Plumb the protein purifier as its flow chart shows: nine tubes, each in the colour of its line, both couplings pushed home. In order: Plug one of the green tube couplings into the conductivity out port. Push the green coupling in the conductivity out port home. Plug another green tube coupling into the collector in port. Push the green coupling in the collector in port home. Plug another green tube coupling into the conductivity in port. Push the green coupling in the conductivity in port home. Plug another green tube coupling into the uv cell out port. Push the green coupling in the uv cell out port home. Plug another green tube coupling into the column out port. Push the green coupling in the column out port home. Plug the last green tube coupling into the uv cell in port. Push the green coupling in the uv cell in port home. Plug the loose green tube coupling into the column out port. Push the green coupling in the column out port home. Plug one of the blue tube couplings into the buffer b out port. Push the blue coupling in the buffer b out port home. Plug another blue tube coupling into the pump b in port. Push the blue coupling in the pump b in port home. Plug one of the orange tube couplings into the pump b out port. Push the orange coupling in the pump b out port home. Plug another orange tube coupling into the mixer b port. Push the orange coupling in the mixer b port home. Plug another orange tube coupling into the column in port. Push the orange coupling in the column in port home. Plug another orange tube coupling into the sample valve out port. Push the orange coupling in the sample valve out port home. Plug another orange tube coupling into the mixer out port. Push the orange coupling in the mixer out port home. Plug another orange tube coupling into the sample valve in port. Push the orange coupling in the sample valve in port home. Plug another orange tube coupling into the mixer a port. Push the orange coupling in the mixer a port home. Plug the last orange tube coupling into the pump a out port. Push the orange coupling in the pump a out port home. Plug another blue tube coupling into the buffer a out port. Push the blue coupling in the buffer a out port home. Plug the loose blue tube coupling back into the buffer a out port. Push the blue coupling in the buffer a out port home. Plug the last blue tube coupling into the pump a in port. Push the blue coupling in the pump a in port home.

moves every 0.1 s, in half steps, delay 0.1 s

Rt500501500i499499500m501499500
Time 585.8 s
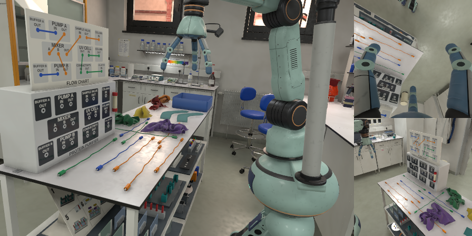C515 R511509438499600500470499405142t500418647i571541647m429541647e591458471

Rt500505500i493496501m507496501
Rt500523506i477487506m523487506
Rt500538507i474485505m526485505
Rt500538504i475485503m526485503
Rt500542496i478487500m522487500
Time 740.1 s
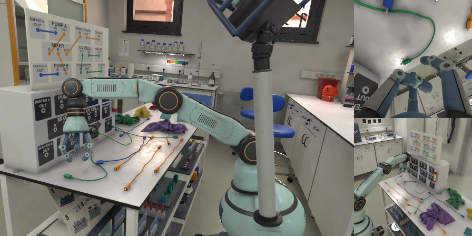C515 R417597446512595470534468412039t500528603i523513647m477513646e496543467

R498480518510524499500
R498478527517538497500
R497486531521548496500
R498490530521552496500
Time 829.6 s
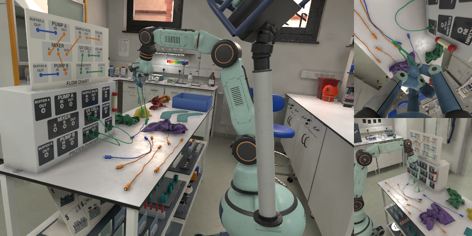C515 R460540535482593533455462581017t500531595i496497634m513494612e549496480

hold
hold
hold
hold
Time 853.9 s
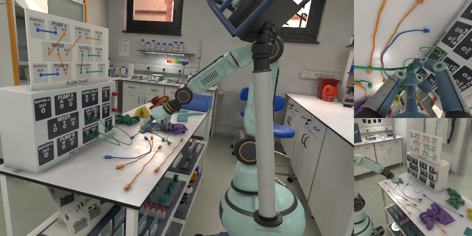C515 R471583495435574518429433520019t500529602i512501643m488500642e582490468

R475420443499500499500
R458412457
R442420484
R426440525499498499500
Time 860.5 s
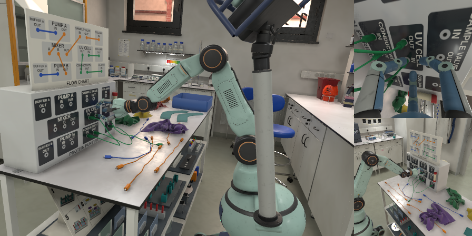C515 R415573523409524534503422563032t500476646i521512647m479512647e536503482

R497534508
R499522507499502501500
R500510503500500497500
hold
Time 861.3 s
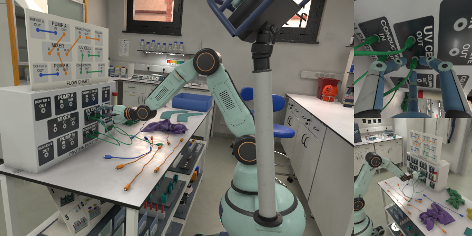C515 R415578525409522535506423563030t500477646i520511647m480512647e532505483

R499502501511500497500t500504501i495497500
Rt500504500i495497499m505497499
R500500500501500501500t500505500i495497500m505497500
Rt500506500i495497500
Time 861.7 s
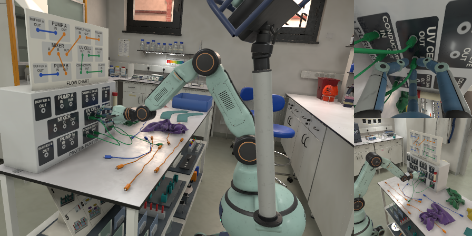C515 R415578525409521536505420559016t500483647i514508647m486508646e531506483

R497500500t500505500i495497500m504498500
Rt500499500i500500499m505497500
hold
R499500501t500516492i481489488m517490489
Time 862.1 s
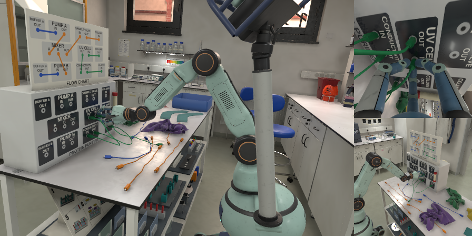C515 R414578525409521536506420559012t500484647i512507647m489506647e531506483

Rt500529483i468482476m528484476
R497500500t500530481i467481472m530483472
R494502503i468480473
R491502506t500529481i467479471m531482471
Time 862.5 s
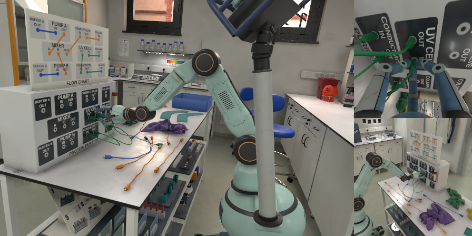C515 R414578525409521536506420559007t500487646i510506646m492505646e531506483

R486502508t500532477i464477465m534480465
R482504507t500535474i461476460m537478460
R479504510t500536472i460476458m538478458
R476504510
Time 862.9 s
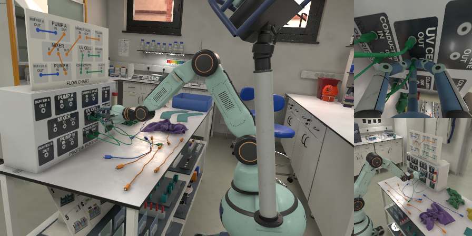C515 R413578525409521536506420559006t500487646i509506645m492505645e530507483

Ri460476457m538478457
hold
hold
R491504506
R497502503
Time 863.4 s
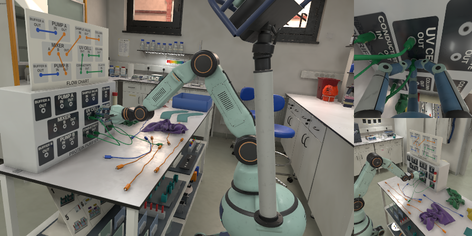C515 R412578526409520536506420559006t500488646i509506645m492505645e529507484

R501502501
R503502500
R503502500
hold
hold
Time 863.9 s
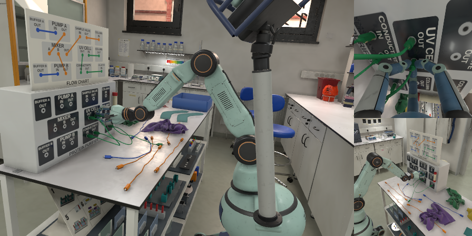C515 R412578526409520536506420559006t500488646i509507645m492505646e530507484

Rt500520488i476485482m523486482
Rt500499500i499500500m501500500
Rt500498500i501501500m499501500
Rt500496500i503502500m497502500
Rt500491500i508504500m490506500
Rt500490500i510505500m488506500
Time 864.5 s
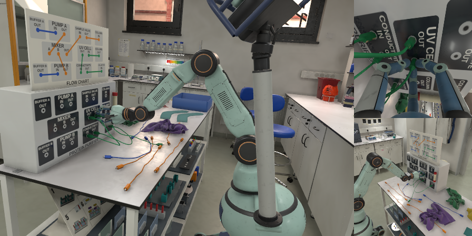C515 R413578526409520536506420559012t500484646i512508646m489507646e530507484

Rt500494500m492504500
Rt500499500i504501500
R507484499
R520458494500500503500
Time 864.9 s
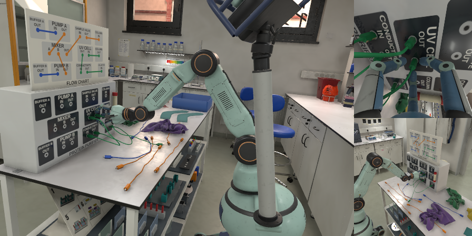C515 R413578526409521536506420559032t500476646i521512646m480512646e530507484

R541432488487502504500
R564414482467504501500
R581416476452508494500
R586442474445512487500
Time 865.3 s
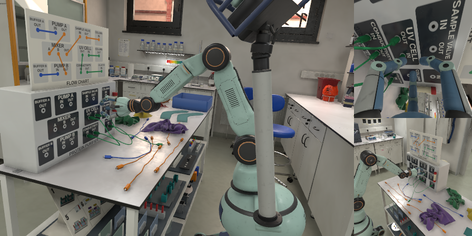C515 R424563523410525535508430571032t500476646i521512646m479512646e550496477

R585468478444516480500
R582488486446520477500
R576500492451526476500
R571510500453530476500
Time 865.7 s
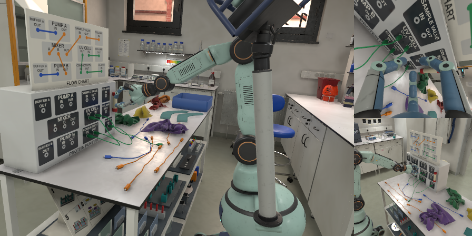C515 R442558518419550530511462592032t500476646i521512646m479512646e568491471

R562516512459534473500
R558522516462538470500
R554522517465540470500
R551524517469542472500
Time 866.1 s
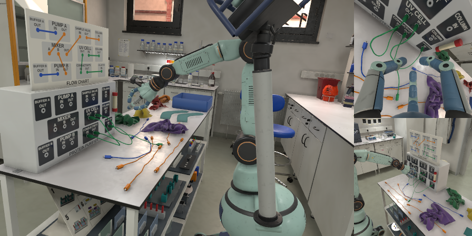C515 R456562520438573530530487594032t500476646i521512646m479512646e571491470

R547526519472544472500
R542528520473544470500
R539530520476546467500
R538532519480546466500
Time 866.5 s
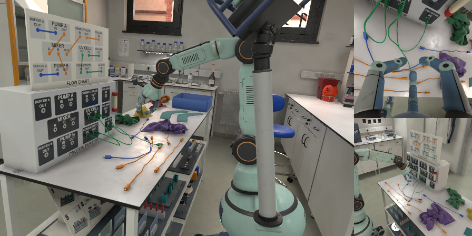C515 R466567523461587529554496584032t500476646i521512646m479512646e567491471

R535536519485546467500
R532538519487546465500
R530540519489546463500
R527544519492544463500
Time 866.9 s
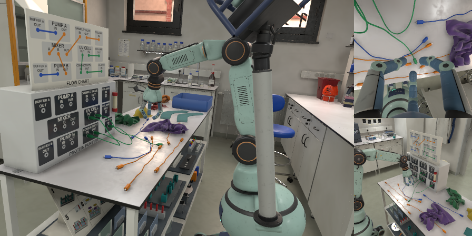C515 R475575527493597525577490563032t500476646i521512646m479512646e556494476

R524548516496542462500
R523552514499542459500
R518556513500542458500
R515560513502538459500
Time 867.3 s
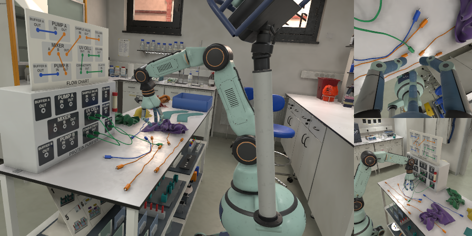C515 R481585530527595518588468536032t500476646i521512646m479512646e539501484

R511564511504534459500
R508566509506530460500
R504560504506524466500
R503550503503516475500
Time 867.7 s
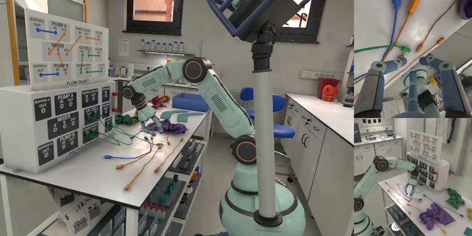C515 R485598532558581508581442512032t500476646i521512646m479512646e522516493

R501536501502508484500
R500516500
hold
R501500499500500500500
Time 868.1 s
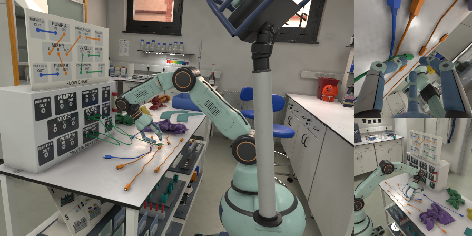C515 R485605533568573505573432505032t500476646i521512646m479512646e514524496

hold
Rt500520498i502501501m498501501
Rt500529488
Rt500534476m498501500
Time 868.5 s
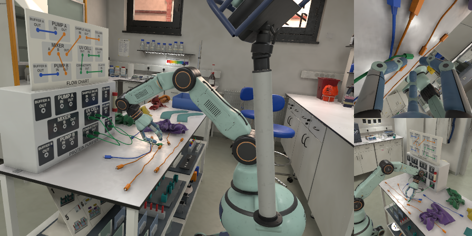C515 R485605533568573505573432505029t500481646i522512646m479512646e514524496

Rt500531469
Rt500524473
Rt500514482
Rt500505488
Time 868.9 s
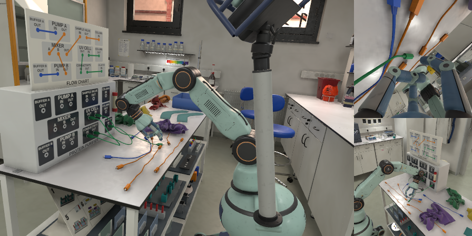C515 R485605533568573505573432505035t500524615i523513647m477513647e514524496

hold
Rt500499495
hold
Rt500499498
hold
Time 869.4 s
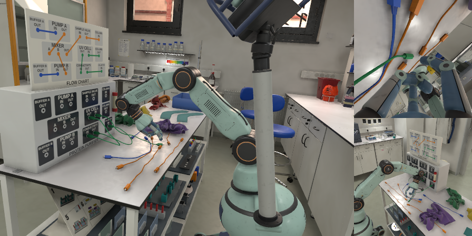C515 R485605533568573505573432505037t500528600i523513647m477513647e514524496

hold
R490508501
R482516504t500500501
R480526503
R483532503
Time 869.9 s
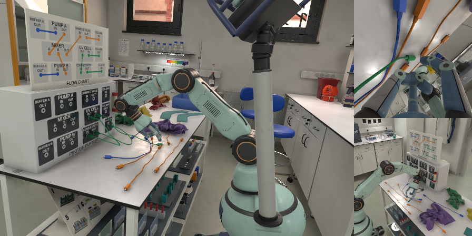C515 R483607533568573505573432505037t500528601i523513647m477513647e512528497

R490530501t500501501
R499524501
R510512501500498503500
R518504502
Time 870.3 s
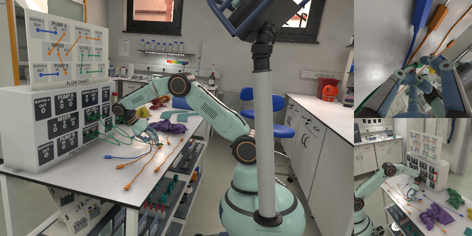C515 R481613533568573504573432505038t500529602i523513647m477513647e510531498

R514502500500500500500
hold
hold
hold
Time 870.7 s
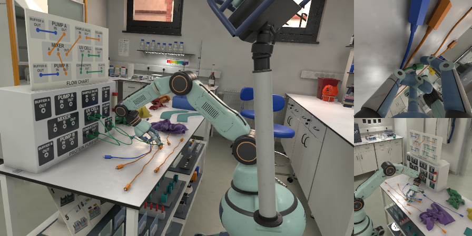C515 R484614533568573505573432505038t500529602i523513647m477513646e511529498

hold
hold
hold
Ri489494500m511494500
Ri481490493m518489493
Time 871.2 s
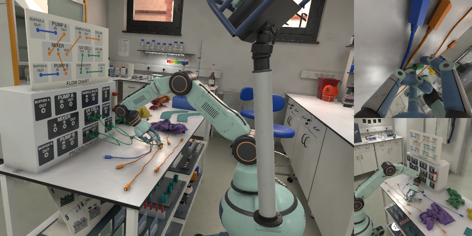C515 R483614533568573505573432505038t500529602i523513647m478513647e511529498

Ri480489491m519489492
Ri480487486m519488488
Ri480489485m520490486
Ri479490486m521491486
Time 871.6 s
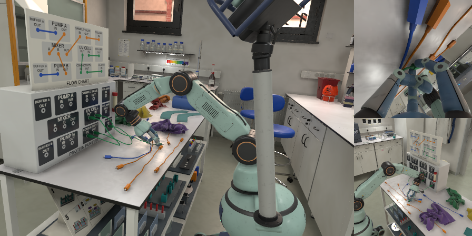C515 R484613533568573505573432505020t500529602i512504644m488504644e511529498

Ri479493487m520493487
Rm519495488
hold
hold
R508482506500496500500
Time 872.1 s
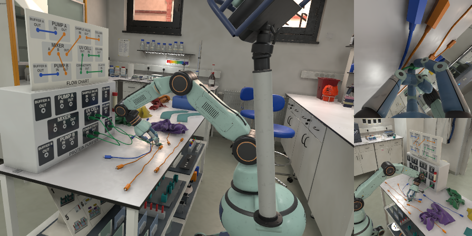C515 R484613533568573505573432505019t500529602i512503643m488503642e511529497

R517458511500492500500
R518440521499476501500
R514434528499458501500
R508438531497450500500
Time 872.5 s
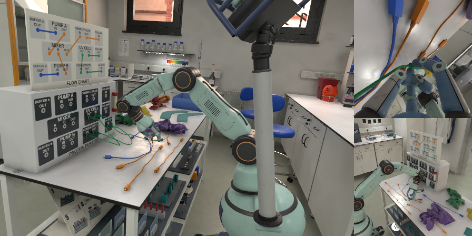C515 R486606536567574510573432512019t500529602i511500642m488500642e515523496

R501446533499450499500
R496452533499450499500
R493456530499450499500
R490458527499450499500
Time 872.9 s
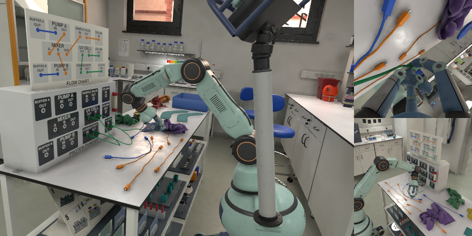C515 R487592545557574535561433542018t500529602i511500642m488500642e525512490

R487462524499450499500
R483464520499450499500
R479466518499452499500
R477468517499450499500
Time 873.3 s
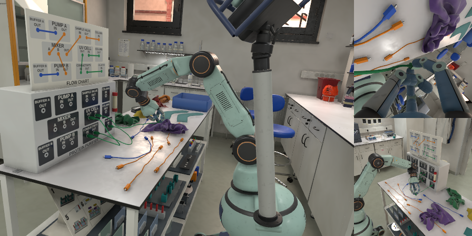C515 R484585550544574551544433559018t500529602i511500642m488500642e530507486

R474472514499450499500
R470474510499450499500
R465476507499450499500
R466480503499450499500
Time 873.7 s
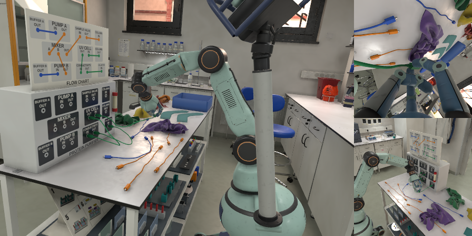C515 R477579553523574563518433572018t500529602i511500642m488500642e538502483

R465482501499450499500
R463486497499452499500
R460488497499450499500
R460492494499450499500
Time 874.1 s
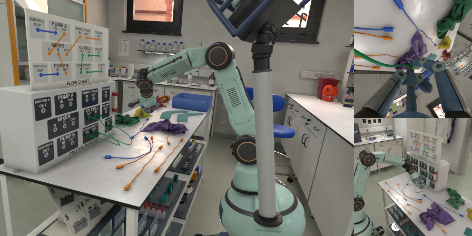C515 R469575553500574567489433574018t500529602i511500642m488500642e544499481

R460494491500450500500
R459496490500450500500
R458496491500450500500
R456498490499450499500
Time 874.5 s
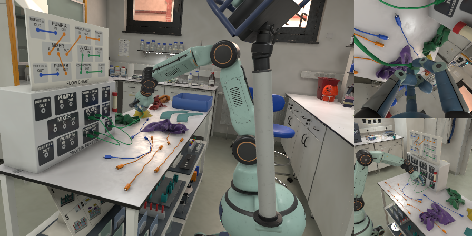C515 R458573551474574562459433562018t500529602i511500642m488500642e549497479

R455500488499450499500
R455502488501452499500
R458502488501456499500
R458504488500460500500
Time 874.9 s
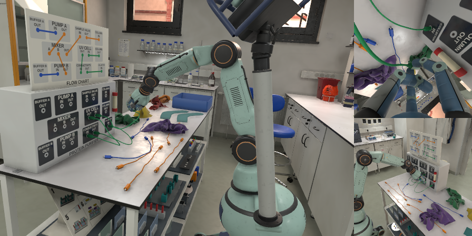C515 R449573549457574551440434546018t500529602i511500642m488500642e548497480

R458504488500462500500
R456504490500464500500
R452508491500466500500
R445510493503470500500
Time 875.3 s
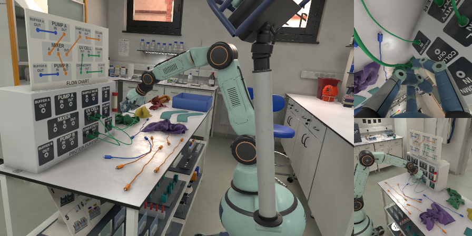C515 R438574546444575536429434525018t500529602i511500642m488500642e543500484

R442512495503476500500
R446512500
R456512504499496501500
R475506503
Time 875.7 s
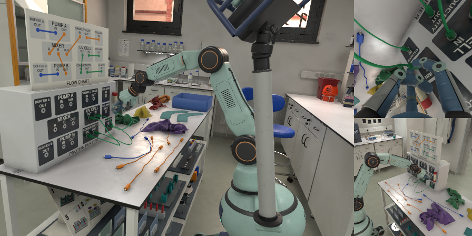C515 R427576545440575529426435514018t500529602i511500642m488500642e537503487

R493502501
hold
hold
R500498500499500496500
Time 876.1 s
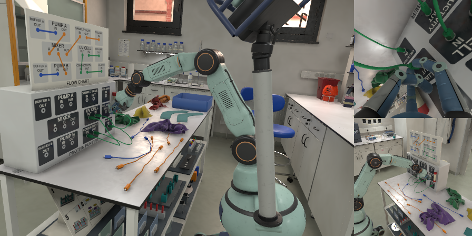C515 R424577545439574528426434514018t500529602i511500642m488500642e535505488

R499498501497500489500
R497498500496500484500
R497498500496502484500
R499500501496502487500
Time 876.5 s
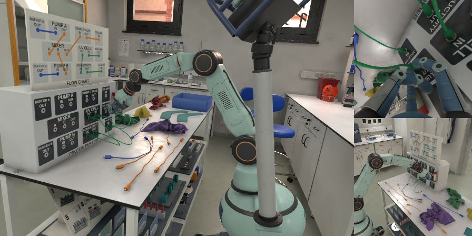C515 R424577545444579526422440515018t500529602i511500642m488500642e533506489

R500500500496500487500
R500498500496500484500
R499498501497502486500
R499500501497502491500
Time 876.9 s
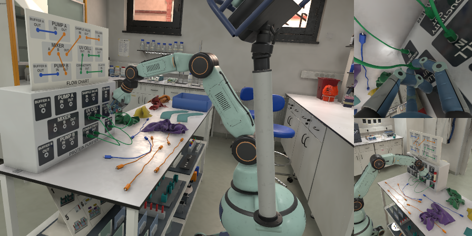C515 R424577545455586524415450518018t500529602i511500642m488500642e528510491

R497500500
R484500504
R470500507
R469500508
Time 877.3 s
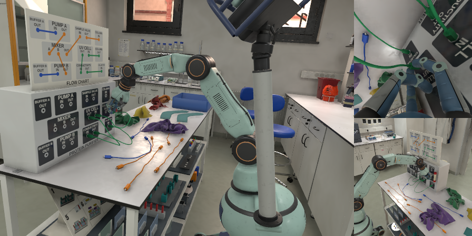C515 R423577546457587524414452519018t500529602i511500642m488500642e526512492

R476498507
R483498506
R486500503
hold
